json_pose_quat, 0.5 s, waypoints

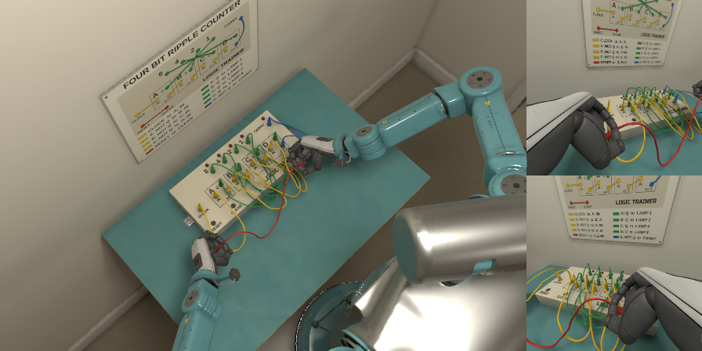R 478 -81 130, 2 65 -76, 100 -7 -3, 0, tips 18 39 106, 19 53 108, 6 44 64. L 458 191 127, 0 -69 -72, -100 0 0, 0, tips 18 -38 106, 19 -53 107, 7 -45 63. Base. Camera 151 345 1387, 27 -26 -93, -69 -73 0
{"right": {"position": [0.478, -0.081, 0.130], "rotation": [0.245, -0.689, -0.637, -0.243], "gripper": 0.000, "thumb": [0.018, 0.039, 0.106], "index": [0.019, 0.053, 0.108], "middle": [0.006, 0.044, 0.064]}, "left": {"position": [0.458, 0.191, 0.127], "rotation": [0.264, 0.657, -0.655, 0.265], "gripper": 0.000, "thumb": [0.018, -0.038, 0.106], "index": [0.019, -0.053, 0.107], "middle": [0.007, -0.045, 0.063]}, "base": [0.000, 0.000, 0.000]}

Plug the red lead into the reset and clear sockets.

{"right": {"position": [0.557, -0.016, 0.147], "rotation": [0.313, -0.638, -0.629, -0.313], "thumb": [0.019, 0.045, 0.103], "index": [0.020, 0.048, 0.105]}, "left": {"position": [0.519, 0.139, 0.133], "rotation": [0.339, 0.620, -0.621, 0.339], "thumb": [0.019, -0.043, 0.103], "index": [0.020, -0.048, 0.104]}}
